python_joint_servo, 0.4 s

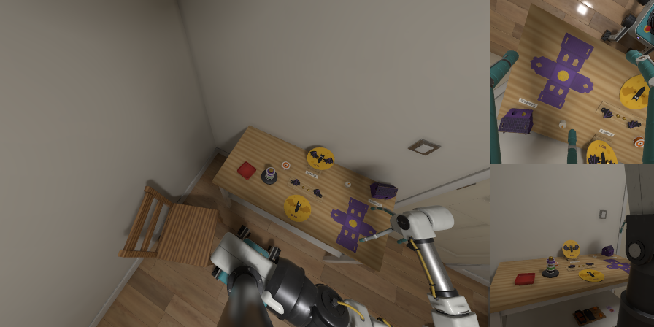R joints 51 77 -51 121 83 -95 -49, 453 -422 278, 0 0 -100, 0 100 0, 175, tips 0 -96 200, 83 48 200, -83 48 200. Torso joints 489. Base. Camera 27 22 1214, 37 24 -90, 54 -84 -1
arm.servo_j([0.889, 1.350, -0.887, 2.115, 1.453, -1.655, -0.861])
arm.gripper.move(0.175)
arm.move_thumb(0.000, -0.096, 0.200)
arm.move_index(0.083, 0.048, 0.200)
arm.move_middle(-0.083, 0.048, 0.200)
torso.move(0.489)
base.move(0.000, 0.000, 0.000)

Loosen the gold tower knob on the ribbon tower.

arm.servo_j([0.889, 1.346, -0.888, 2.109, 1.452, -1.656, -0.863])
base.move(0.001, -0.002, 0.020)
